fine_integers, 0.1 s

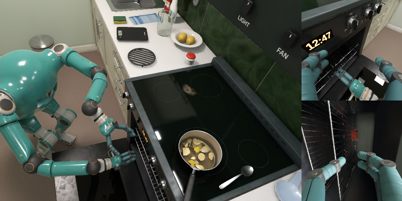R 780 -80 635, 67 71 -23, 15 17 97, 25, tips 0 -22 146, 12 20 147, -12 20 147. L 748 -138 861, 81 -10 -58, -13 -99 -2, 104, tips 0 61 146, 12 -60 147, -12 -60 147. Camera 975 -590 1764, -18 63 -75, 92 38 10
78048,-8026,63515,7899,20064,15786,2535,0,-2205,14555,1151,2040,14658,-1151,2040,14658,74768,-13759,86095,27404,-1965,14209,10424,0,6142,14564,1152,-5992,14663,-1151,-5992,14663

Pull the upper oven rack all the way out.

78059,-7979,61587,7878,20017,15802,2554,0,-2250,14520,1151,2074,14668,-1151,2074,14668,74740,-13805,84095,27397,-1965,14248,10427,0,6076,14560,1151,-6028,14656,-1152,-6028,14656
